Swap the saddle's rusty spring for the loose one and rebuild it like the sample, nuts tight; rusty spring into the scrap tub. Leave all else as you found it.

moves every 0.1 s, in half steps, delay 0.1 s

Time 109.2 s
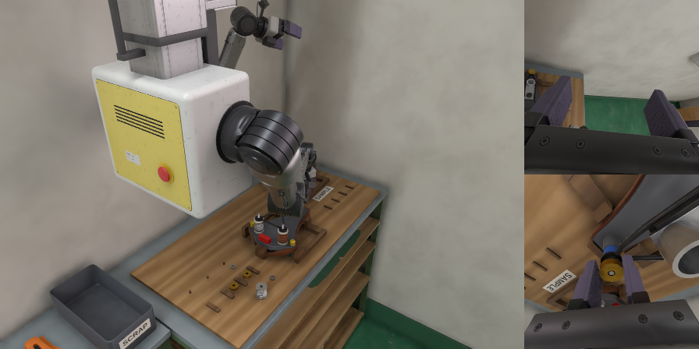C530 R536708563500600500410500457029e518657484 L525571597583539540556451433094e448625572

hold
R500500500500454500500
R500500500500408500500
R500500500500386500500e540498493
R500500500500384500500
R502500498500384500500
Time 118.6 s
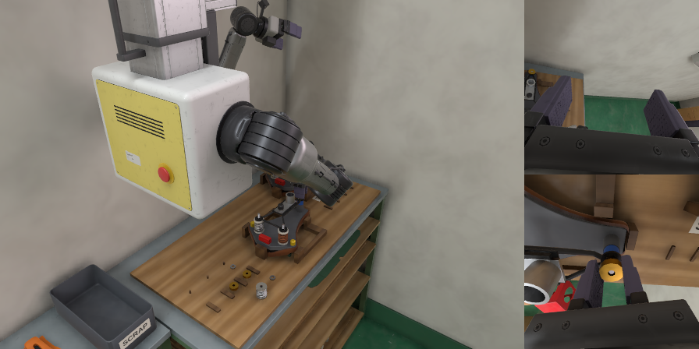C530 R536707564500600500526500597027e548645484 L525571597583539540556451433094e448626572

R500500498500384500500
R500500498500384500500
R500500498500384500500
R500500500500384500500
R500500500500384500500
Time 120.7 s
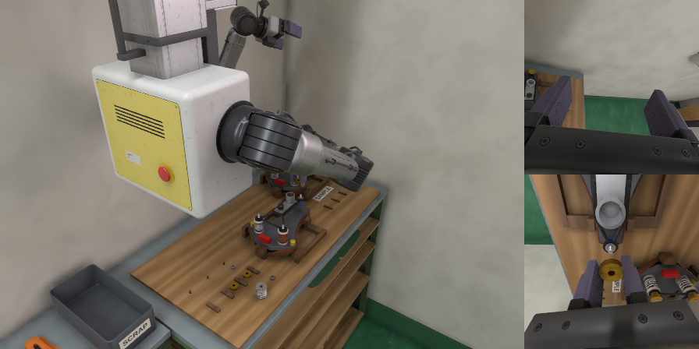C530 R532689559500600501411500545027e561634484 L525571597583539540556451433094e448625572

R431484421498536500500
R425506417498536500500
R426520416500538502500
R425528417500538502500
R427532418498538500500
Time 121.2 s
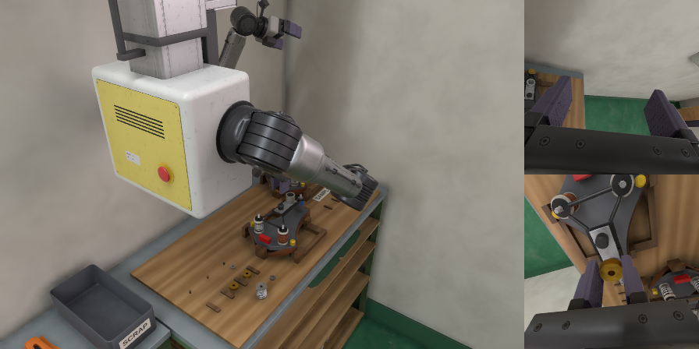C530 R514688539500600501431499572027e563642474 L525571597583539540556451433094e448625572

R429536422498536500500
R429540422500538500500
R431542422500538500500
R430544424500538502500
R432546425500536502500
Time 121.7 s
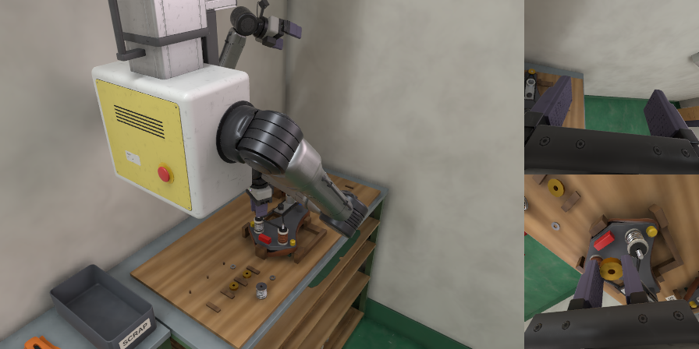C530 R496697518500600500458500591027e555656463 L525571597583539540556451433094e448625572

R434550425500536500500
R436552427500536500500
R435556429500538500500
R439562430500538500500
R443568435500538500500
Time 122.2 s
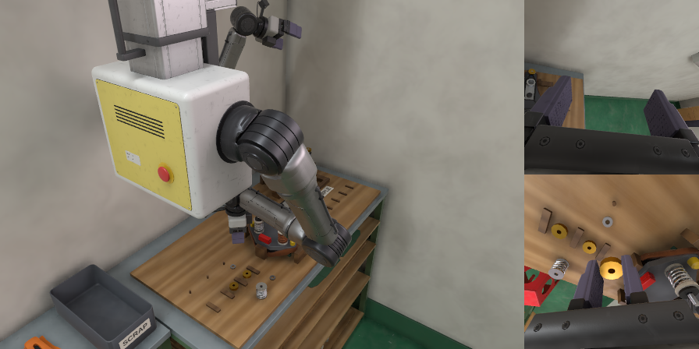C530 R479711500500600500490500600027e543668449 L525571597583539540556451433094e448625572

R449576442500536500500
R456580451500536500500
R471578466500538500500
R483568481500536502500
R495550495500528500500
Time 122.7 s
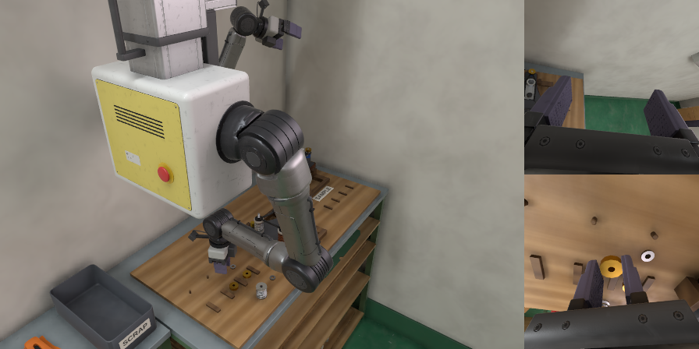C530 R468731487500600500523500597016e530675435 L525571597583539540556451433094e448625572

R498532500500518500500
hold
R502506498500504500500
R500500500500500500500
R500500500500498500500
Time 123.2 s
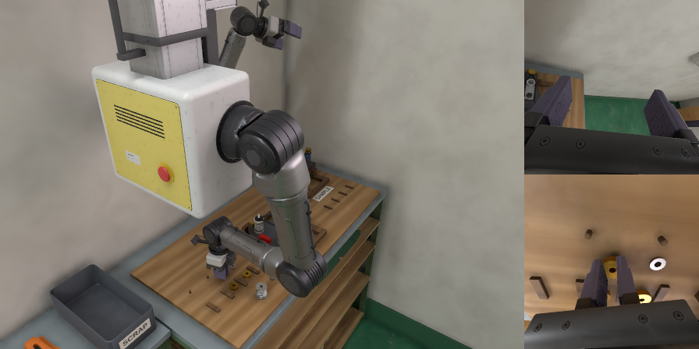C530 R467736487500600500535500594016e526676432 L525571597583539540556451433094e448625572

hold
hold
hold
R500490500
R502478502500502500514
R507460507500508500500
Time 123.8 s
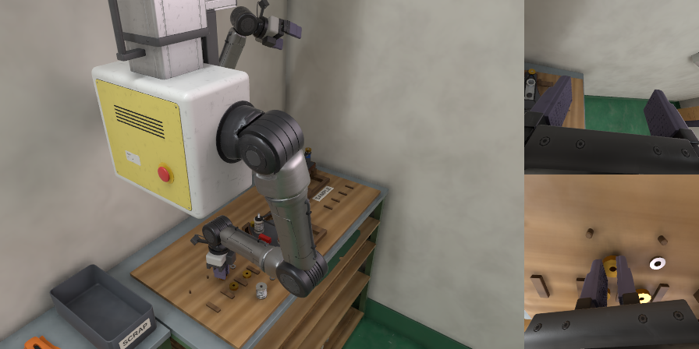C530 R467734487500600500534500594016e526676432 L525571597583539540556451433094e448625572

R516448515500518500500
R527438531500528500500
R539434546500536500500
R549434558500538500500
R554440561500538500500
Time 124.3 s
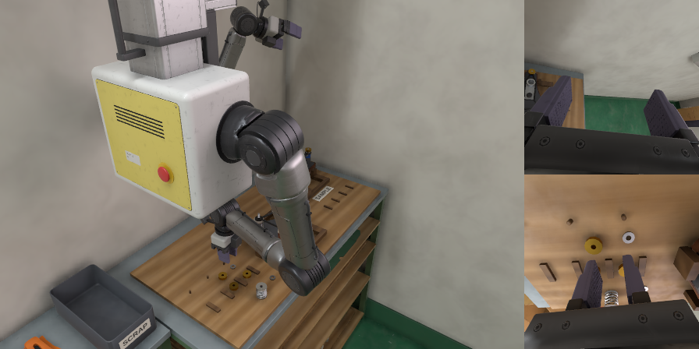C530 R474720494500600500554500584029e528676433 L525571597583539540556451433094e448625572

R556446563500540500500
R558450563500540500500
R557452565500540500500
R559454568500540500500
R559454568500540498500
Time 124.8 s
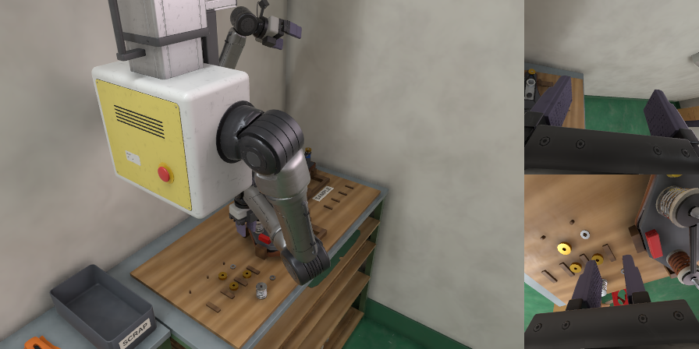C530 R488706510499600500580500561029e529675440 L525571597583539540556451433094e448625572

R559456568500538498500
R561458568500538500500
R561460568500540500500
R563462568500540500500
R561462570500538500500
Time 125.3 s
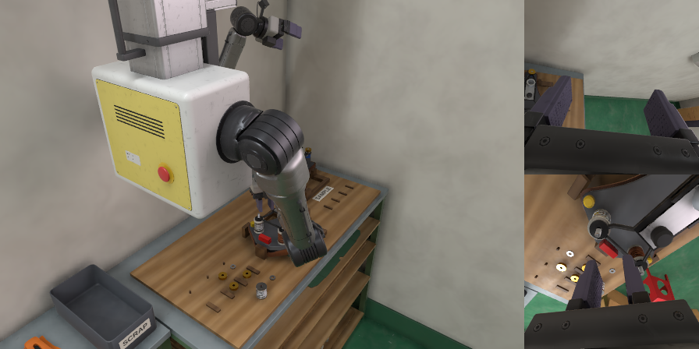C530 R504695528500600500596500529029e529672452 L525571597583539540556451433094e448625572

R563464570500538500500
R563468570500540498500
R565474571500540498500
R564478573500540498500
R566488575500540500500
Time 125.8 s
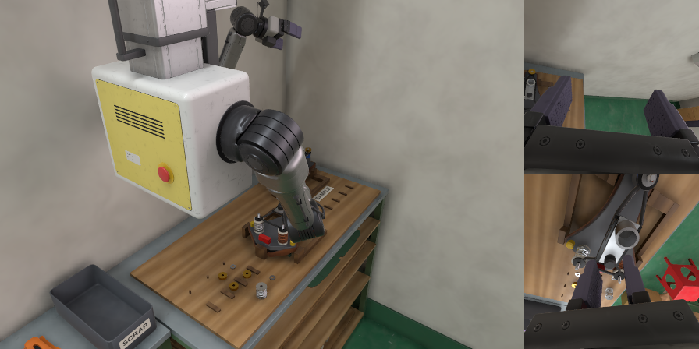C530 R518688544500600500600500498029e530665467 L525571597583539540556451433094e448625572

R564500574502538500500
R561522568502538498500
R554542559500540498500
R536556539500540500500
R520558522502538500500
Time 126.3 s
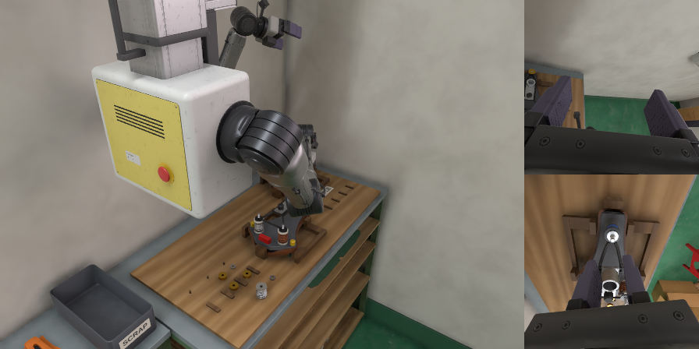C530 R535691563500600499592500460029e531656482 L525571597583539540556451433094e448625572

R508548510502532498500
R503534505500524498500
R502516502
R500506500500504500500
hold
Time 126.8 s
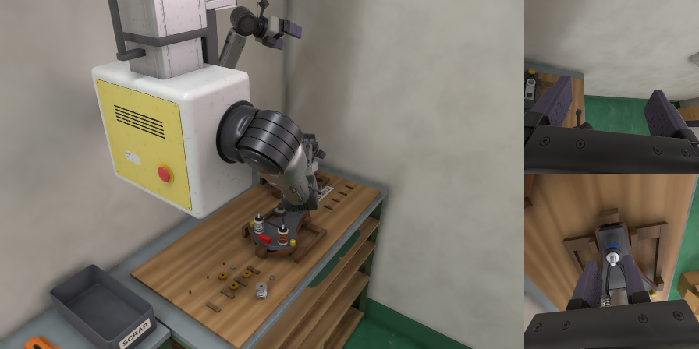C530 R537700565500600500581500441029e528654484 L525571597583539540556451433094e448625572

hold
hold
hold
R500520500
R500540500
R500548498
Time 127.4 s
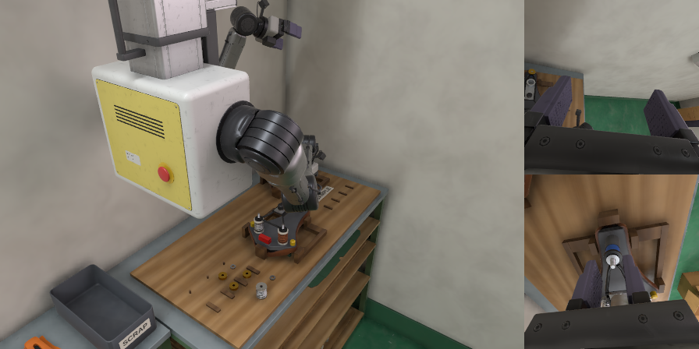C530 R537703565500600500581500441029e528654484 L525571597583539540556451433094e448625572

R500538500
R500526500
R500516500
hold
R500502500
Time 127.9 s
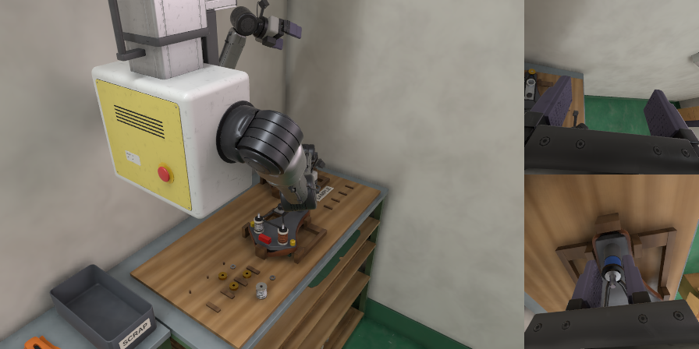C530 R537711565500600500581500441029e527654485 L525571597583539540556451433094e448625572

hold
R500500500500500500482
hold
hold
hold
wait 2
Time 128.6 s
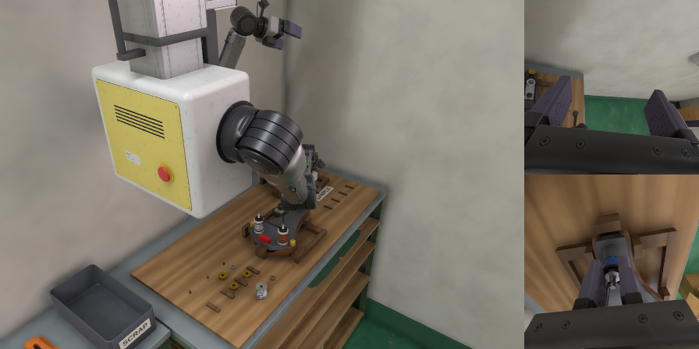C530 R537711565500600500581500441019e527654485 L525571597583539540556451433094e448625572

hold
R500500500500500500490
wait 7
R500500502
hold
hold
hold
R500490500
R500478500
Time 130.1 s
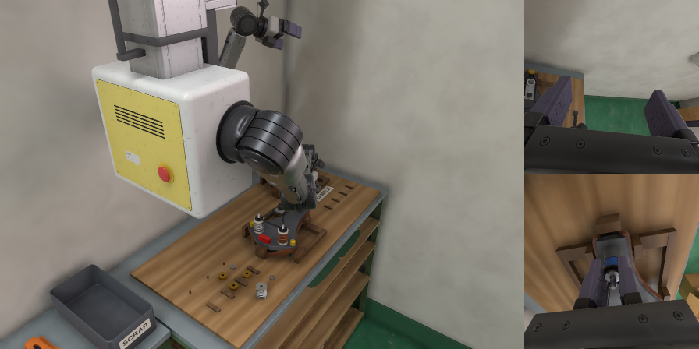C530 R537711566500600500581500441018e527654485 L525571597583539540556451433094e448625572

R502462500
R500452498
R497434485
R494426468
R487438439500500500500
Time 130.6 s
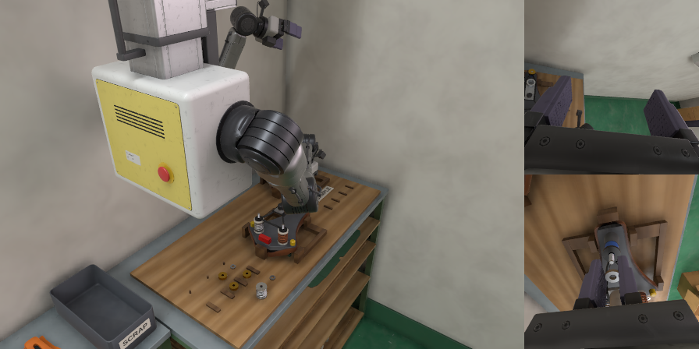C530 R537698564500600500581500441018e528655483 L525571597583539540556451433094e448625572

R481460413e505550426
R478484396
R478500394
R476512394
R477520392
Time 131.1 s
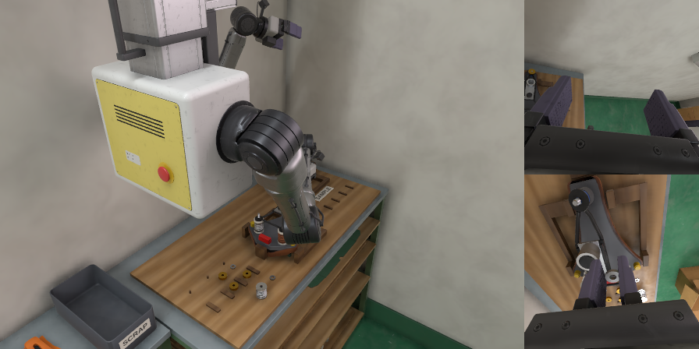C530 R532691541500600501581500441018e528667465 L525571597583539540556451433094e448625572

R476526394
R478530396
R478534398
R478536398
R477540400
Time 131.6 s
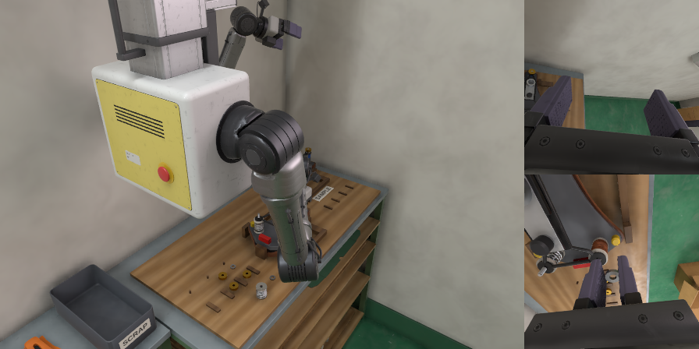C530 R526698514500600500581500441018e525676439 L525571597583539540556451433094e448625572

R479544403
R480552407
R481558411
R482568418
R485576426
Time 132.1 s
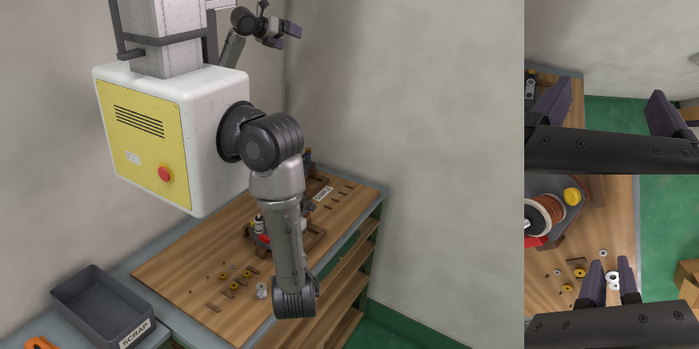C530 R521711490500600500581500441018e521677412 L525571597583539540556451433094e448625572

R488586441
R490590455
R494582475
R496570487
R498548498
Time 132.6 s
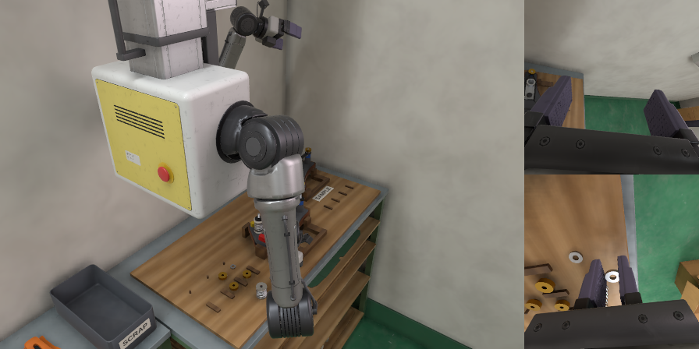C530 R518732478500600500581500441018e518674398 L525571597583539540556451433094e448625572

R500532500
R502518500
R502512500500500500510
R500504500500500500508
hold
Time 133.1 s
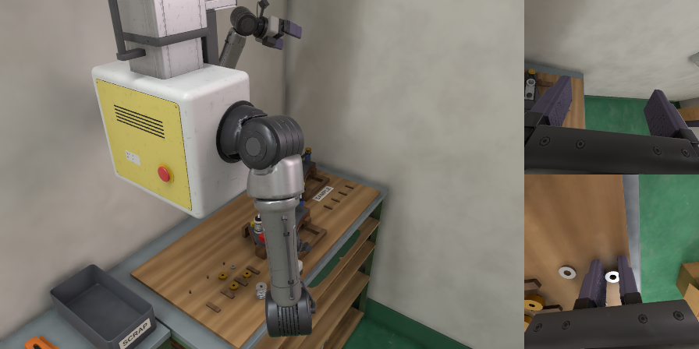C530 R518739478500600500581500441018e517674398 L525571597583539540556451433094e448625572

hold
hold
hold
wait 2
R500490500e509498497
R500478500500500500537
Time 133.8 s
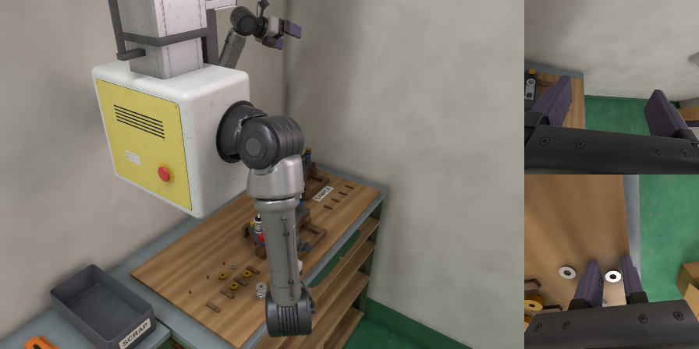C530 R518739478500600500581500441026e517674398 L525571597583539540556451433094e448625572

R501456504
R499436508
R498414520
R500404533
R503404553
